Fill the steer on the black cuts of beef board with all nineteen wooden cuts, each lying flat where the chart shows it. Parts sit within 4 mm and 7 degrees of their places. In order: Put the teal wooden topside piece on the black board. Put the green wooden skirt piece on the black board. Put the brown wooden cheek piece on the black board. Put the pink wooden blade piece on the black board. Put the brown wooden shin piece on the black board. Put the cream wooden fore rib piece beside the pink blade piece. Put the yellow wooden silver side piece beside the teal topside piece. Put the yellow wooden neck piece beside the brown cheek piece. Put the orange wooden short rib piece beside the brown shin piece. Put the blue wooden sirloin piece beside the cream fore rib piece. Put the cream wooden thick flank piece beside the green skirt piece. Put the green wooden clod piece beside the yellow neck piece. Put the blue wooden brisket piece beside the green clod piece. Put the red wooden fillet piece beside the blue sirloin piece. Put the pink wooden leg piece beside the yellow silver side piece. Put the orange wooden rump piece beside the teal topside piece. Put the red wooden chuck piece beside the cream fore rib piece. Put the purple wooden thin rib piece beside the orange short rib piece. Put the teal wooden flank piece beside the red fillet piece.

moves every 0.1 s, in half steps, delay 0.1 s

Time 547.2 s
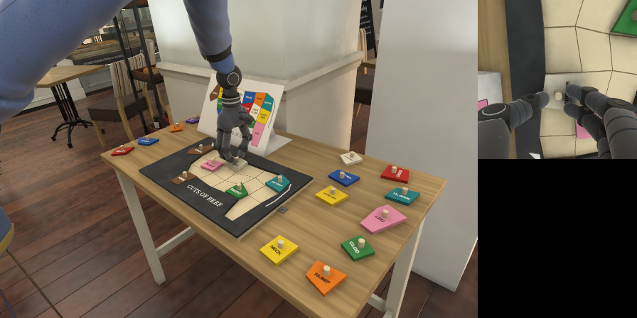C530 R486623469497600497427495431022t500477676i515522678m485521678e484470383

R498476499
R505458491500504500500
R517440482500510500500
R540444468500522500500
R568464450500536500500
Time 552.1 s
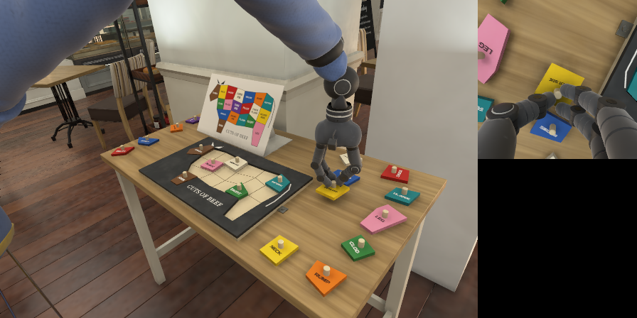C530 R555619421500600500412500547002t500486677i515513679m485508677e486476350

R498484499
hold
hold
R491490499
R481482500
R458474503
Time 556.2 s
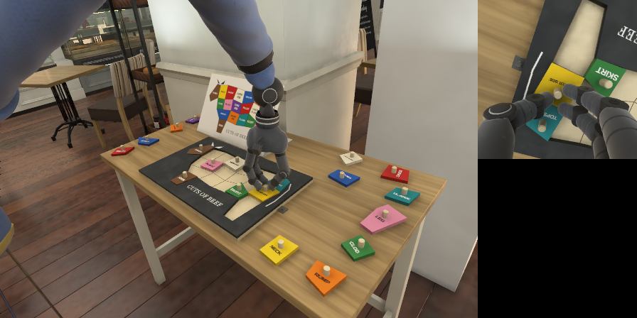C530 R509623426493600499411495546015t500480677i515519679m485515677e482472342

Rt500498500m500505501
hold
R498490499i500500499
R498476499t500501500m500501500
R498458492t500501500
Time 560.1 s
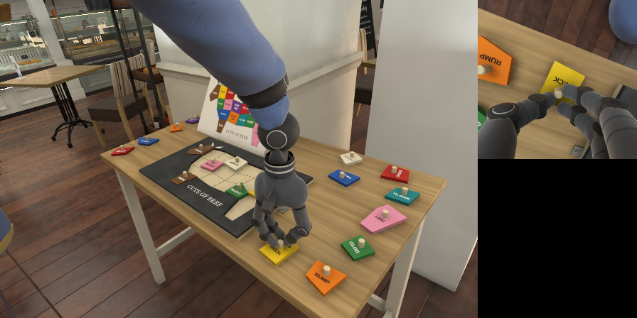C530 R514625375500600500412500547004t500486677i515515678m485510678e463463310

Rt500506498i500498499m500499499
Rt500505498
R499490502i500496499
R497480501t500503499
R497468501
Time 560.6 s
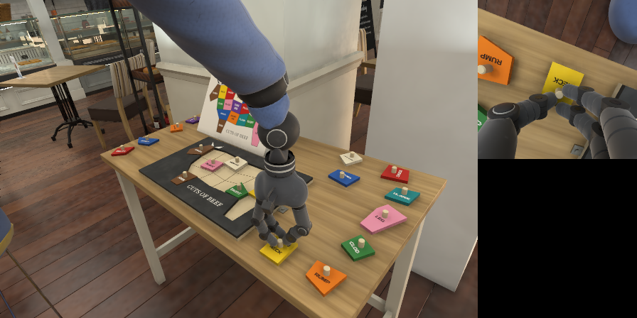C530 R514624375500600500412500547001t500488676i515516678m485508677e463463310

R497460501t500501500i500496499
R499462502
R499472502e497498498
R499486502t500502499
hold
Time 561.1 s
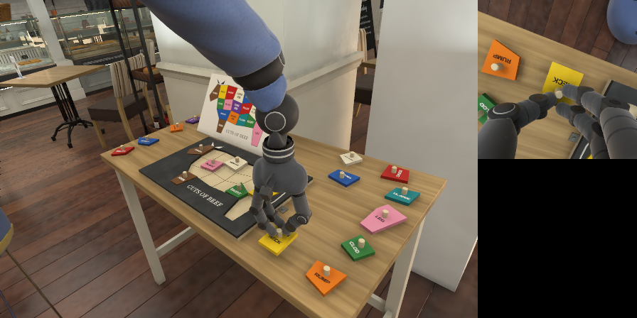C530 R514617375500600500412500547002t500488677i515516678m485508677e459459309

hold
hold
R495490509
R489482522
R477474549
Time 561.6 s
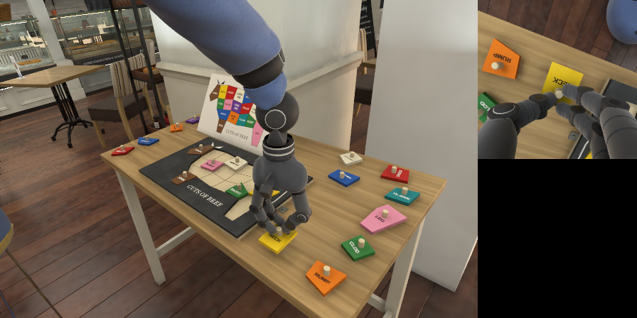C530 R514615376500600500412500547002t500488676i515516678m485508677e458458309

R467472578
R457480603
R452490616499498502500
R451496620
R450498622501498503500
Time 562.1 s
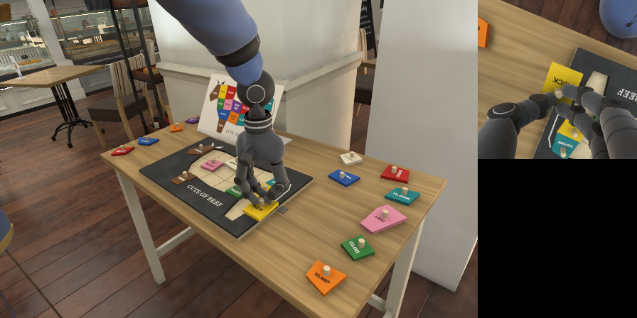C530 R504611399500600499412500547002t500488676i515516678m485508677e463457318

R450498622501496503500
R449498621
R449498621501498503500
R450498619501498503500
R450498619501498503500
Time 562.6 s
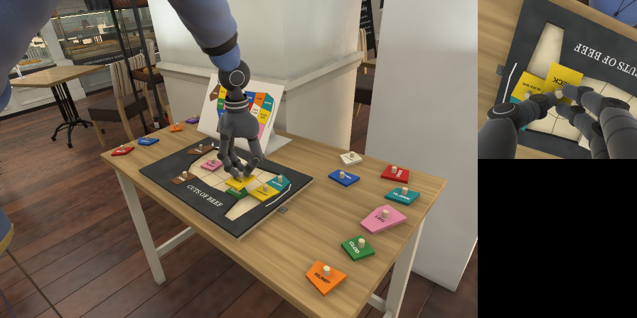C530 R492611430498600499411499545002t500488676i515516678m485508677e475463338

R449498621501498503500
R449498621501498503500
R450498619501498503500
R450498615
R452496611502498501500
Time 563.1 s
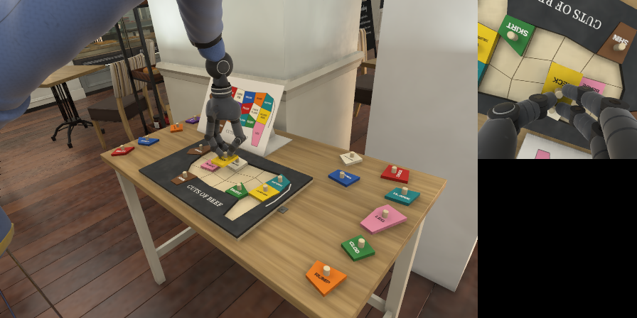C530 R479612462496600498410497543002t500488676i515516678m485508677e487475362

R456496600
R461498589502498501500
R465500577e522570572
R471502564500498500500e519564562
R476508551e508540554
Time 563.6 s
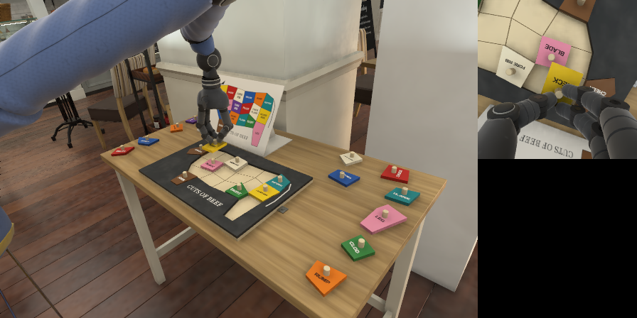C530 R468612488495600498409496542002t500488676i515516678m485508677e494493387

R485522528e498510538
R492532509e499508521
R497526501
R499518497
hold
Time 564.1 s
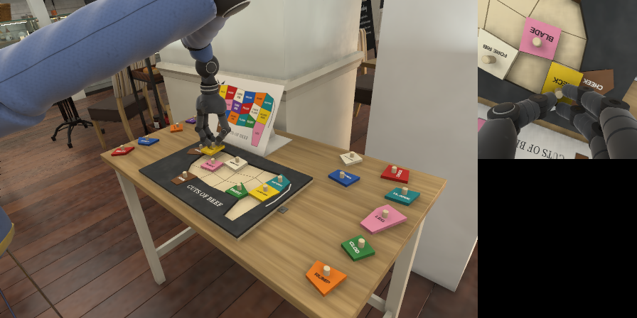C530 R467618492495600498409496542002t500488676i515516678m485508677e494495393

hold
R497496498
hold
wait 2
R498496496
R497496493
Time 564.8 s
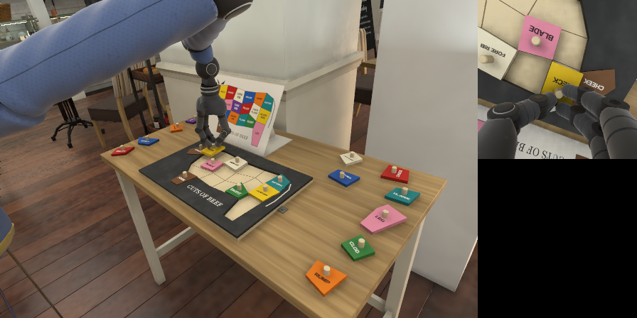C530 R467619492495600498409496542002t500488676i515516678m485508677e494496393

hold
hold
hold
R499500497501500503500
R499504497501498503500
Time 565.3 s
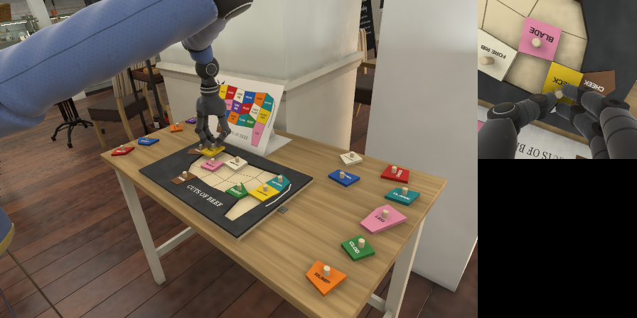C530 R467619491494600498409495542002t500488676i515516678m485508677e494496392

R499508497
R498510499500500500500
R498510499
R498508499
hold
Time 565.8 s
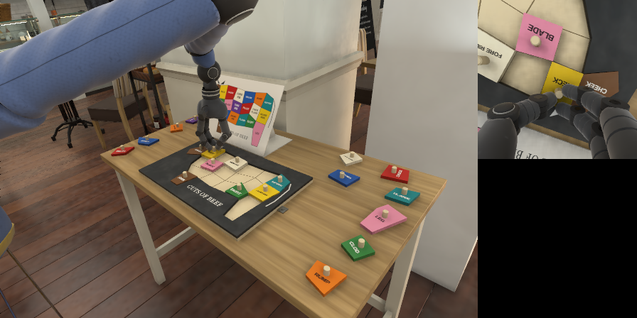C530 R467623491493600498409495541002t500488676i515516678m485508677e495499393

R497500498
hold
hold
R499496497500502500500
hold
hold
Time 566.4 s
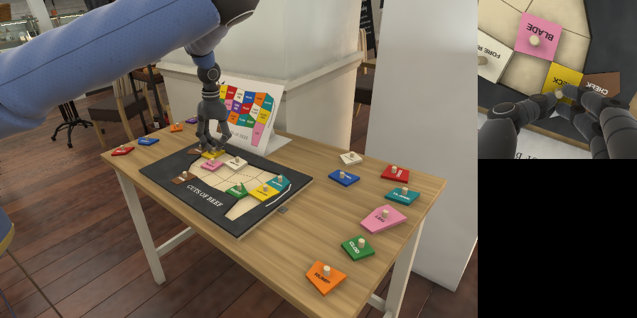C530 R467623491493600498409495542002t500488676i515516678m485508677e495499393

Rt500501500i500497499
Ri500499500
Rt500499500i500501500m500501500
Rt500498500i500502500m500503500
R498498499t500496500i500504500m500504500
Rt500495500i500505500m500505500
Rt500489500i500507500m500511501
Rt500488500i500503500
Rt500489500
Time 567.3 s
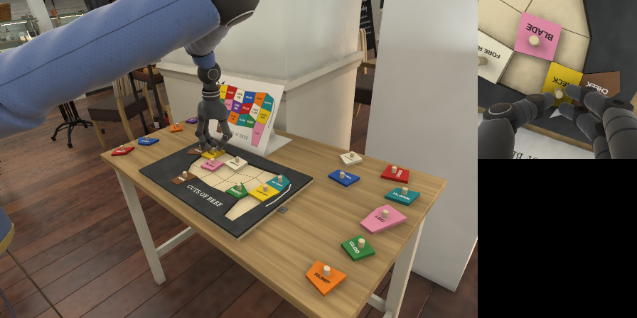C530 R467623492493600498409495542013t500482676i515521678m485514678e495499393

hold
R499494497m500502500
R499482497t500498501
R496468500t500501501
R486450512500496500500t500504501
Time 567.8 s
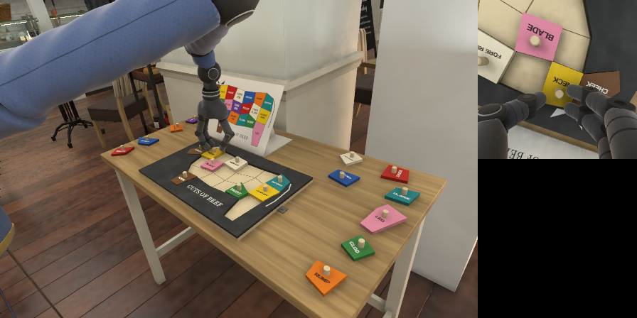C530 R467622491493600498409495542028t500472676i515523678m485522678e495498393

R477442526500494500500
R471456541500492500500t500503500
R466478549501490498500e474466559
R462492552501490498500e462448568
R458492554501488498500e454442573
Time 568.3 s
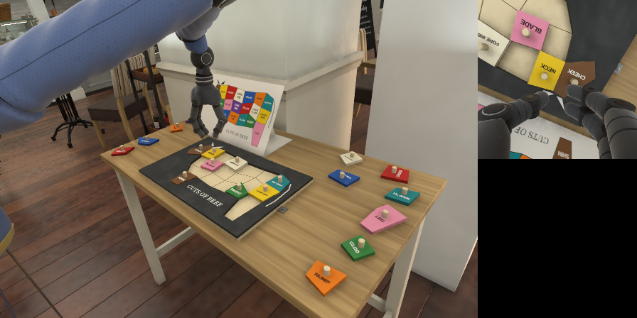C530 R461612499494600498407495537024t500476677i515523678m485522678e490490400

R454492561503486499500e454456577
R450494568503486499500
R446496575503486499500
R437496586503484499500
R431496596504480498500
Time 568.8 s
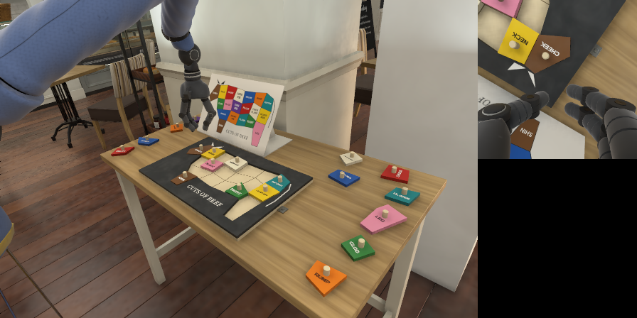C530 R449612517496600497403497526024t500476677i515523678m485522678e477477422

R427496603504478498500
R424494604504478498500e429498602
R425494602505480499500e434508595
R430496598505480499500e430508589
R434498595505480499500e425508586
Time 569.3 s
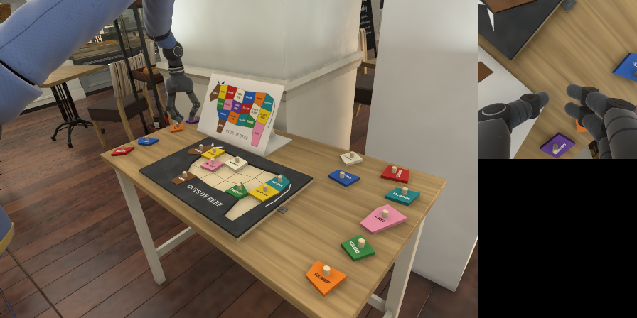C530 R431612543499600498400499507024t500476677i515523678m485522678e457473449

R437502590504482498500e426514581
R449520570503486499500e444524567
R469536544503490499500
R486536520
R497522505
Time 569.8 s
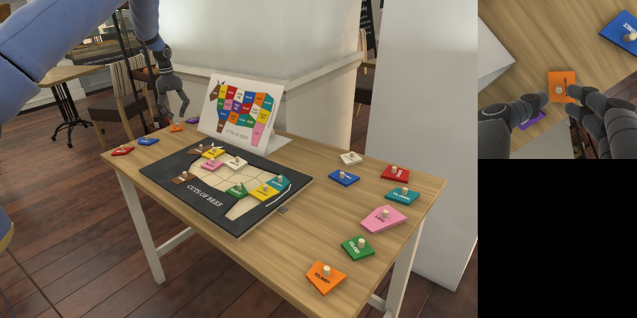C530 R417617563500600498400500493024t500476677i515523678m485522678e440476468

R500508496
hold
R498496499
hold
hold
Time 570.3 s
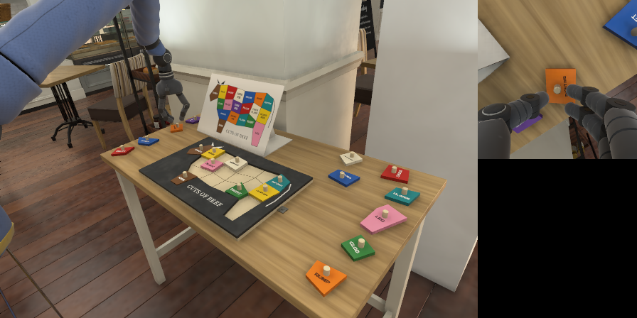C530 R416620564500600500400500492024t500476677i515523678m485522678e440478469

hold
R499502497t500506500i500494500m500494500
R502508497
R502516497t500506500i500494500
R501518498t500506500i500494500m500494500
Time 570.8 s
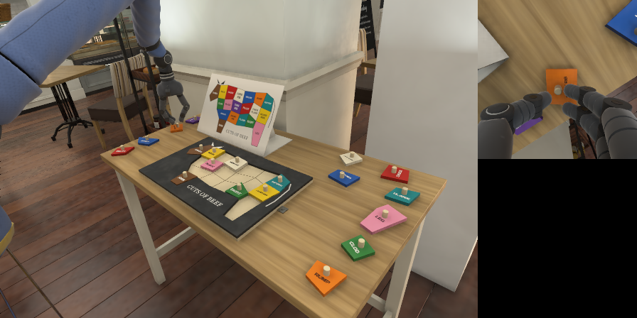C530 R417622564500600500400500493014t500481677i515518678m485518678e440479470

R498514499t500506500i500494500m500494500
R497508498t500506500i500494500m500494500
R498502496t500501500i500500499m500494500
Rt500502499i500498499m500497500
Rt500505498i500495498m500498499
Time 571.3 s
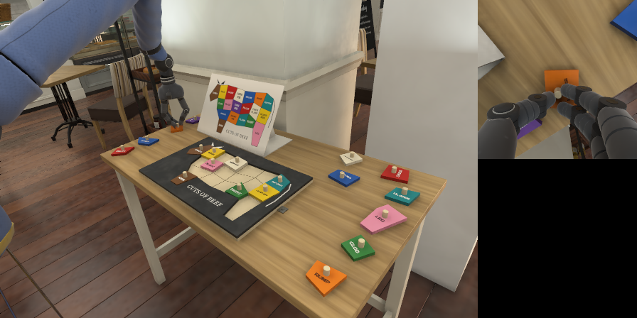C530 R417625564500600500400500493004t500486677i515514679m485510679e440481471

Ri500494498m500499498
Rt500505498i500494498
hold
R498490499
R498480499
R498466499
R498460496
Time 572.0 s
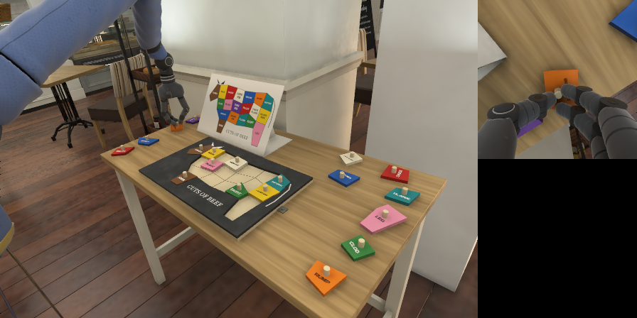C530 R417622564500600500400500493001t500487677i515514679m485508677e440479470

R498462496
R498470499
R498484499
hold
hold
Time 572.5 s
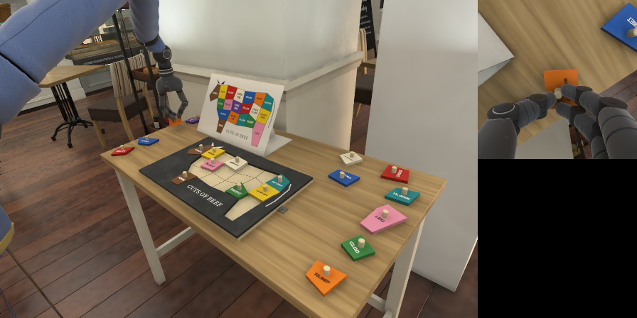C530 R417617564500600500400500492001t500487677i515514679m485508677e440476468

R502488489
R506482478500498500500
R520474451502494501500
R532472423500492500500
R544476400499490502500
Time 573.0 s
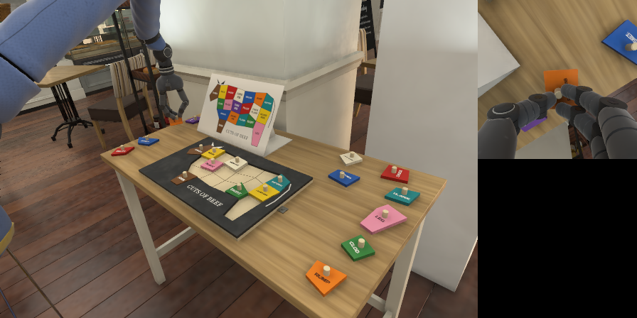C530 R421613555500600500401500489001t500487677i515514679m485508677e447472459

R546486388499486502500
R550494381497486501500
R550496381497486501500
R550498381496486500500
R549498383496486500500
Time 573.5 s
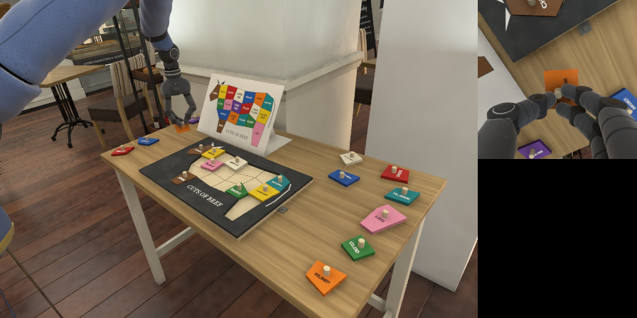C530 R433611529499600500402499478001t500487677i515514679m485508677e463470439

R546498388496488500500
R544498396497488501500e559524409
R541496401497488501500
R540496405496490500500e527498423
R539498407496490500500e488448439
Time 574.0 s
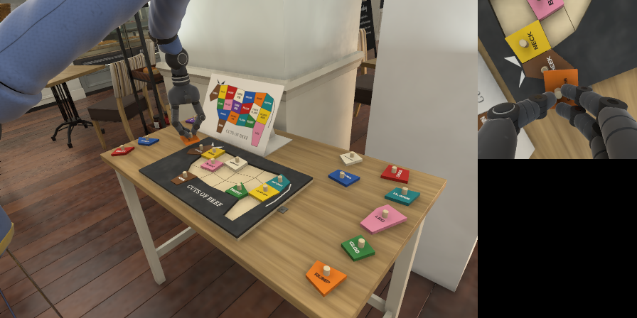C530 R444612501498600499406498467001t500487677i515514679m485508677e479474412

R541496401496488500500e453404446
R547492391496488500500e460414434
R551492384498488499500e486452415
R553498380499486502500e501476405
R551498384497486501500e498478410
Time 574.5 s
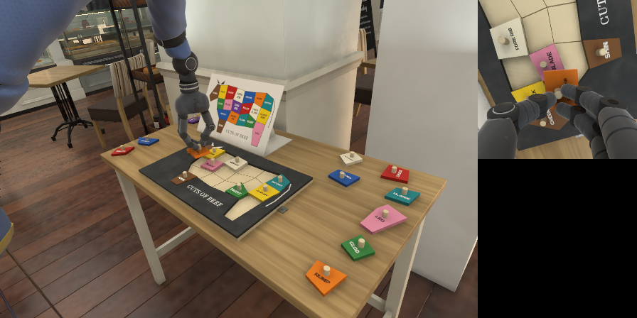C530 R458612471498600497410497456001t500487677i515514679m485508677e473456387

R547496391497488501500e493480419
R535500411498490499500e503498429
R525506436498492499500e509510450
R513520463
R507532485
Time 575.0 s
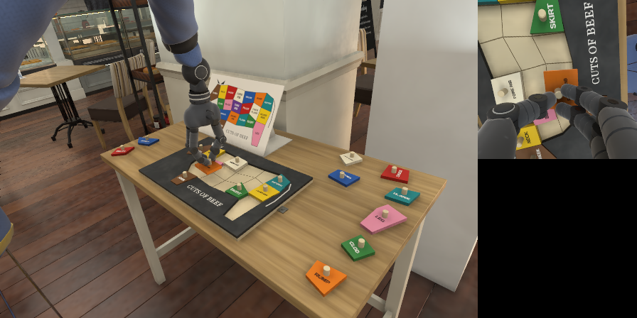C530 R466613451497600497414496449001t500487677i515514679m485508677e473454370

R501530498
R498520499
R497508498
R498500496
hold
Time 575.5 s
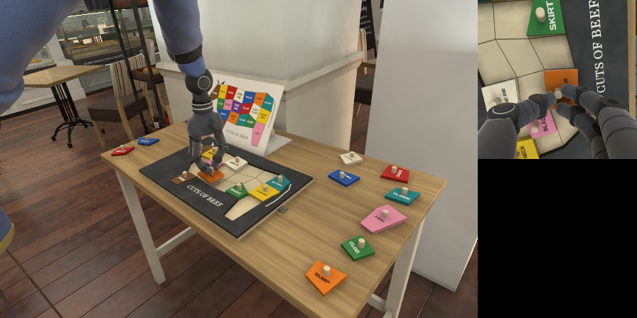C530 R467619450498600496414496449001t500487677i515514679m485508677e476458372

hold
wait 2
R496500500
R496504500498500499500
R497508501
R498510499
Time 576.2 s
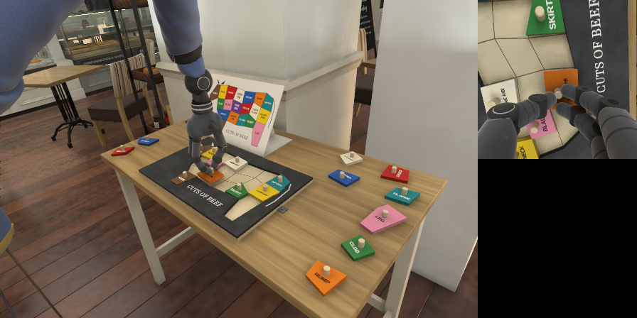C530 R466620450498600496414496449001t500487677i515514679m485508677e476458373

R498510499
R499508497
R498504499
hold
R497498498
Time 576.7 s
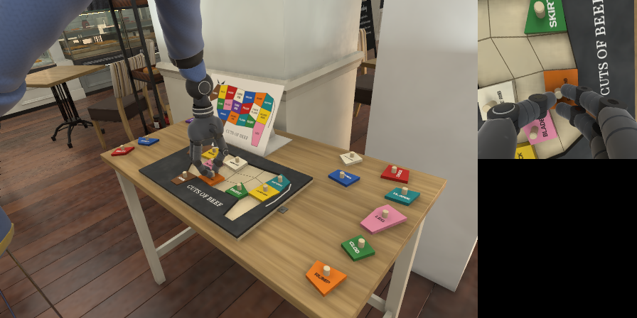C530 R467623450498600495414496449001t500487677i515514679m485508677e478460374

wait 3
Rt500502499i500497499
Rt500499500i500499500
Rt500498500i500502500m500502500
Rt500497500i500503500m500503500
Rt500496500i500504500m500505500
Rt500492500i500507500m500509501
Rt500493500m500510501
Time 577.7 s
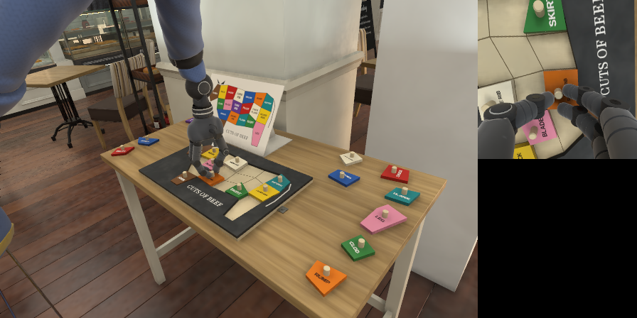C530 R466623450498600495414496449009t500483677i515518679m485512677e478460375

Rt500495500i500504499m500508501
Rm500505501
hold
R498490499
R499476497
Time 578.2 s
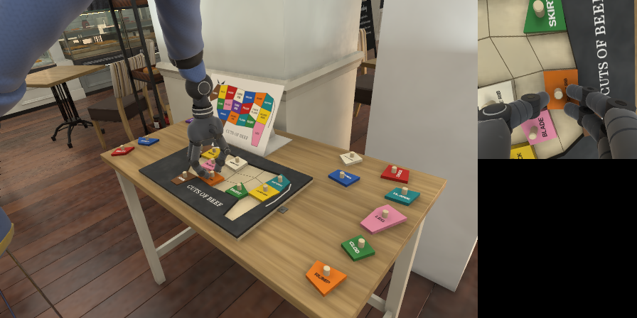C530 R466623450498600495414496449023t500477677i515522678m485521678e478460375

R507458497500498500500
R522444495500494500500
R549446492500490500500
R582464488502484501500
R607484485502480501500e493492491
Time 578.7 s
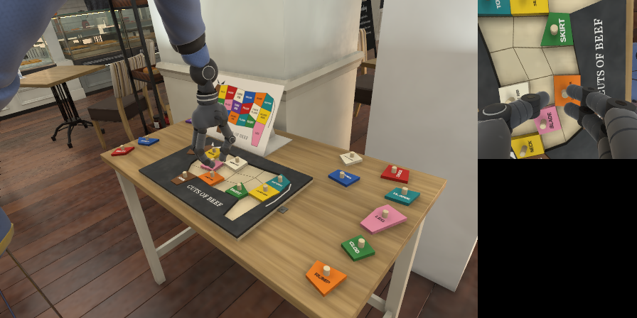C530 R474612449498600495417496444023t500477677i515523678m485522678e473454369

R621494484501478498500e499498502
R624496483502476497500e503502507
R623496481502476497500e507508509
R623496481504476498500e509512512
R623496481504476498500
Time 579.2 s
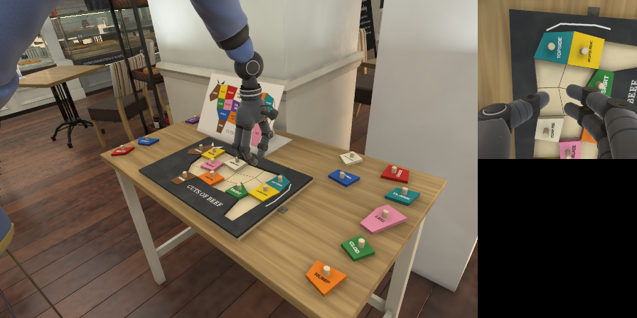C530 R509611445499600497432497426023t500477677i515523678m485522678e472453369

R623496481504476498500
R623496481502476497500
R622496482502476497500
R622496482504476498500
R620498483503476499500
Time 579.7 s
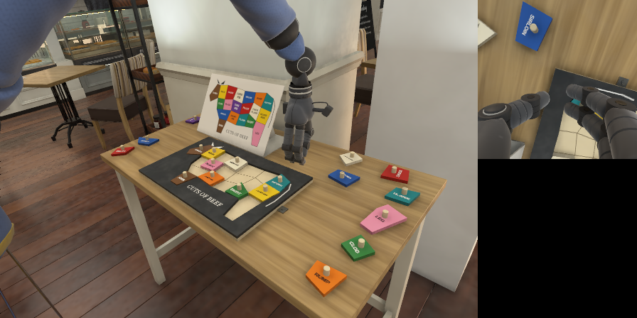C530 R539611442499600499448499414023t500477677i515523678m485522678e475456373

R614500485501478498500
R594514487501482498500
R564532490502486497500
R535540493
R514532497
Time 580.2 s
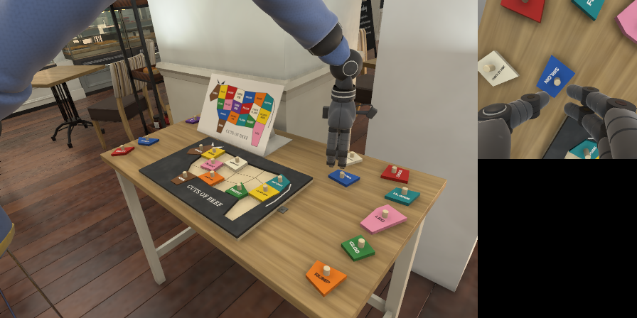C530 R563616438499600500463499407023t500477677i515523678m485522678e481466381

R499518497
hold
hold
R498498499
hold
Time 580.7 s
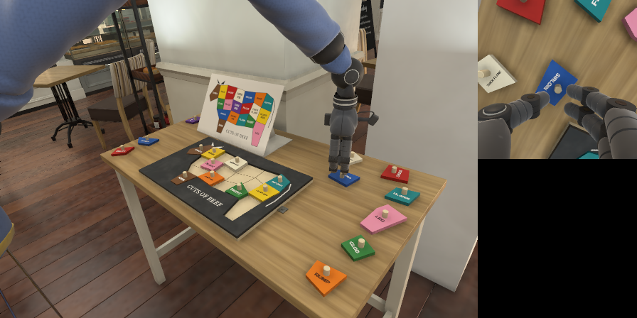C530 R564620438500600500463500407023t500477677i515523678m485522678e483469382

hold
R498496499
hold
hold
R498496499
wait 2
R497504498t500505500i500496500m500496500
R497510498t500506500m500495500
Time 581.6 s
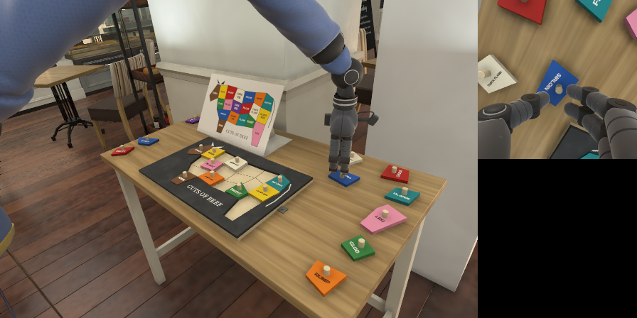C530 R564620439500600500463500407023t500477677i515523678m485522678e483470382

R497516498500498500500i500495500m500495500
R498518496t500506500i500495500m500495500
R498516496t500506500i500495500m500495500
R498510499t500506500i500495500m500495500
R498502499t500503500i500495500m500495500
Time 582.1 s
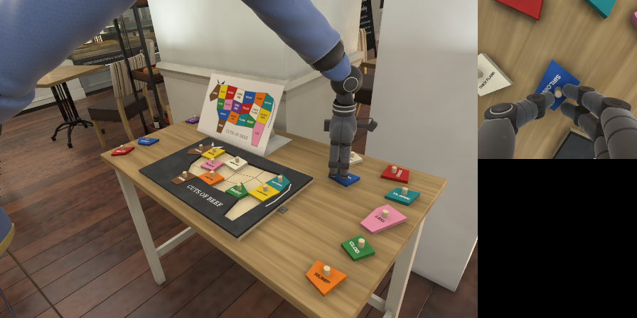C530 R564625438500600500464500407008t500485677i515516678m485515678e485472383

Rt500500499i500501500m500495500
Rt500502499i500498499m500498499
Rt500505498i500497499m500499499
Rt500506498i500495499m500499499
hold
R497488498i500495498
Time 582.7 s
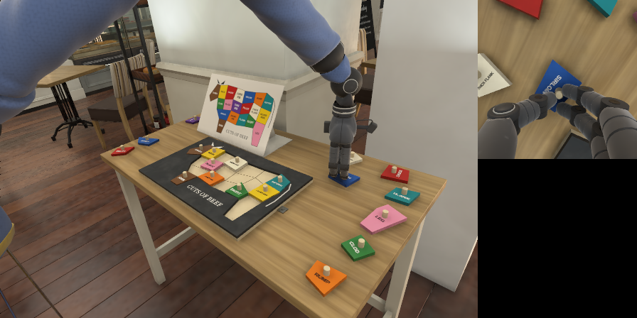C530 R564626438500600500464500407002t500488677i515516679m485509677e485473383

R497480498
R498466499
R498460499
R498462499
R498472496
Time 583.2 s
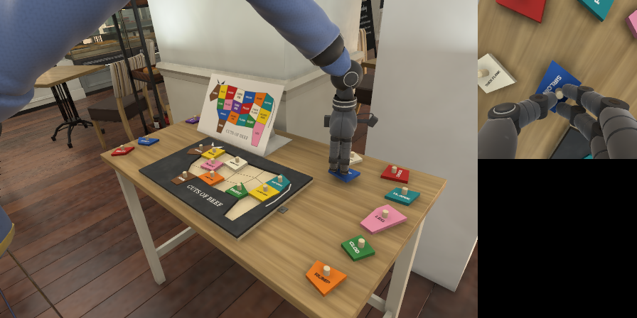C530 R564620438500600500464500407001t500488676i515516679m485509677e482468382

R499482497
hold
hold
hold
R494490499500506500500
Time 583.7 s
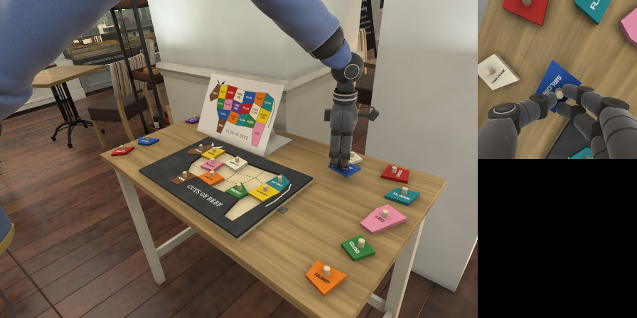C530 R564617438500600500464500407001t500488676i515516679m485509677e482467382

R488482500500512500500
R476472504500528500500
R463468508500544500500
R454476510500558500500
R448486513500566500500
